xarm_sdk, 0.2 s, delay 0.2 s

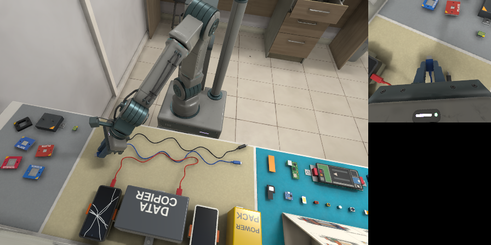R 501 -217 44, 34 -53 -78, -84 -54 1, 17. Base. Camera 754 95 700, -56 -7 -82, -21 97 6
arm.set_servo_cartesian([500.9, -217.1, 44.4, 179.6, -38.8, -56.8])
arm.set_gripper_position(128)
base.move(0.0, 0.0, 0.0)

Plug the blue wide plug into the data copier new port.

arm.set_servo_cartesian([510.4, -163.6, 64.7, 179.7, -38.8, -37.6])
arm.set_gripper_position(0)
